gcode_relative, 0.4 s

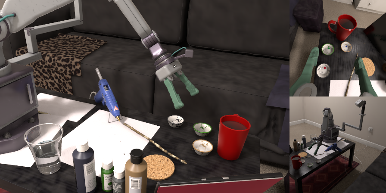R 540 248 140, 65 -13 -75, -20 -98 0, 100. Camera 678 -470 502, -33 83 -45, 92 38 3

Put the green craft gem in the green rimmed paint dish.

M2
